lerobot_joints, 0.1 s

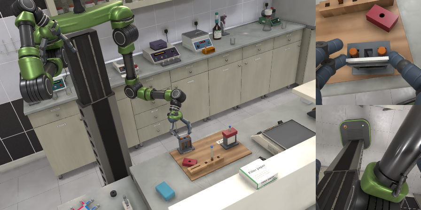R joints 27 85 137 -39 113 36, 249 -230 1628, 6 0 -100, 2 -100 0, 126, tips 0 -75 146, 12 74 147, -12 74 147. L joints 21 -9 108 51 -94 30, 515 237 1039, 72 -16 -67, -37 -91 -18, 54, tips 0 34 145, 12 -41 147, -12 -34 148. Torso joints 823. Base. Camera 1487 -518 1995, -73 46 -51, 59 79 -13
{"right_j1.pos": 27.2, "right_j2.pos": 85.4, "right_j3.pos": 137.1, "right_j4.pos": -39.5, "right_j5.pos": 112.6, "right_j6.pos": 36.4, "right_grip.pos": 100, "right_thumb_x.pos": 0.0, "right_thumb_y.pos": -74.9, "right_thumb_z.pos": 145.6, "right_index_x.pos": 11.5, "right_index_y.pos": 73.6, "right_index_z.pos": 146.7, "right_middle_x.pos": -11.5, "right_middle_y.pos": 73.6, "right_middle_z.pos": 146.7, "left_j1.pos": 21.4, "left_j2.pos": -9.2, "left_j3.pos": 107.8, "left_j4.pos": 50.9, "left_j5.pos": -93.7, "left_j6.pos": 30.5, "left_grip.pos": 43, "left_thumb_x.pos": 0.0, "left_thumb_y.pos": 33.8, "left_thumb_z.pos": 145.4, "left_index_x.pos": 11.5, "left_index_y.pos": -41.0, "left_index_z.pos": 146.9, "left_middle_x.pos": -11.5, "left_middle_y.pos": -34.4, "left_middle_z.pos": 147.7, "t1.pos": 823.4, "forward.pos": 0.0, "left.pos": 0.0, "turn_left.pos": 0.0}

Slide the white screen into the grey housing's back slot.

{"right_j1.pos": 27.1, "right_j2.pos": 85.4, "right_j3.pos": 137.1, "right_j4.pos": -39.6, "right_j5.pos": 112.7, "right_j6.pos": 36.4, "right_grip.pos": 100, "right_thumb_x.pos": 0.0, "right_thumb_y.pos": -74.8, "right_thumb_z.pos": 145.6, "right_index_x.pos": 11.5, "right_index_y.pos": 73.6, "right_index_z.pos": 146.8, "right_middle_x.pos": -11.5, "right_middle_y.pos": 73.6, "right_middle_z.pos": 146.8, "left_j1.pos": 21.2, "left_j2.pos": -9.0, "left_j3.pos": 107.6, "left_j4.pos": 50.8, "left_j5.pos": -93.6, "left_j6.pos": 30.8, "left_grip.pos": 31, "left_thumb_x.pos": 0.0, "left_thumb_y.pos": 30.2, "left_thumb_z.pos": 144.8, "left_index_x.pos": 11.5, "left_index_y.pos": -40.6, "left_index_z.pos": 146.9, "left_middle_x.pos": -11.5, "left_middle_y.pos": -27.7, "left_middle_z.pos": 146.8, "t1.pos": 823.2, "forward.pos": 0.0, "left.pos": 0.0, "turn_left.pos": 0.0}
